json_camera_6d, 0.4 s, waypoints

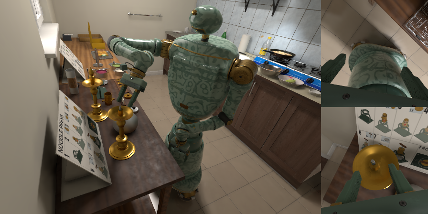R -160 -22 748, -41 91 -2, -83 -37 41, 56. L 110 311 1079, -9 82 56, -79 -40 46, 110. Base. Camera 1501, 9 -82 -56
{"right": {"position": [-0.160, -0.022, 0.748], "rotation": [-0.367, -0.182, -0.912, -0.834, -0.370, 0.409], "gripper": 0.056}, "left": {"position": [0.110, 0.311, 1.079], "rotation": [-0.607, 0.398, -0.688, -0.789, -0.402, 0.464], "gripper": 0.110}, "base": [0.000, 0.000, 0.000]}

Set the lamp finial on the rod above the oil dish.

{"right": {"position": [-0.158, -0.027, 0.747], "rotation": [-0.369, -0.178, -0.912, -0.834, -0.371, 0.409], "gripper": 0.056}, "left": {"position": [0.110, 0.311, 1.079], "rotation": [-0.607, 0.397, -0.688, -0.789, -0.402, 0.464], "gripper": 0.110}, "base": [0.000, 0.000, 0.000]}
